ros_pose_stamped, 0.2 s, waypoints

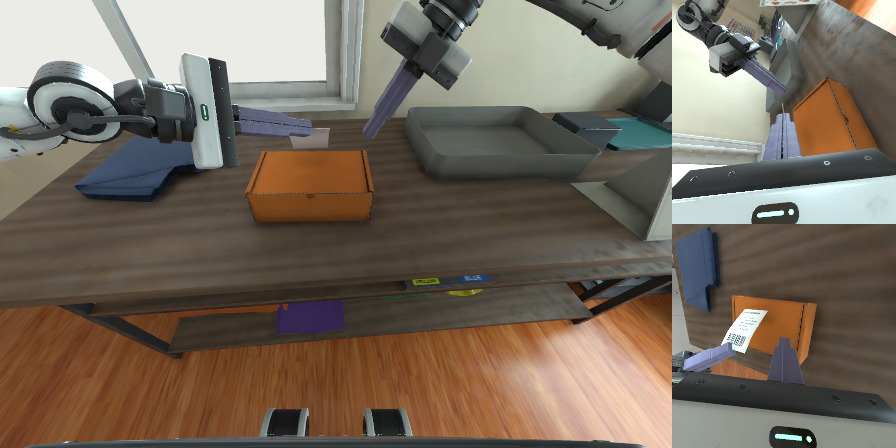R 573 -67 965, 0 48 -88, -4 -88 -48, 0. L 533 57 985, 53 -78 -33, -58 -4 -81, 0. Base. Head 0 47. Camera 150 0 1155, 68 0 -73, 0 -100 0
right_pose: {position: {x: 0.5730, y: -0.0671, z: 0.9652}, orientation: {x: -0.968, y: 0.017, z: 0.005, w: 0.248}}
right_gripper: {position: 0.0000}
left_pose: {position: {x: 0.5326, y: 0.0571, z: 0.9852}, orientation: {x: -0.435, y: 0.691, z: -0.577, w: 0.019}}
left_gripper: {position: 0.0002}
base: {forward: 0.0000, left: 0.0000, turn_left: 0.000}
head: {pan: -0.001, tilt: 0.820}

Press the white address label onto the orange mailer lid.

right_pose: {position: {x: 0.5822, y: -0.0617, z: 0.9657}, orientation: {x: -0.967, y: -0.004, z: 0.000, w: 0.256}}
right_gripper: {position: 0.0005}
left_pose: {position: {x: 0.5327, y: 0.0388, z: 0.9797}, orientation: {x: -0.414, y: 0.703, z: -0.578, w: 0.008}}
left_gripper: {position: 0.0000}
head: {pan: -0.004, tilt: 0.817}
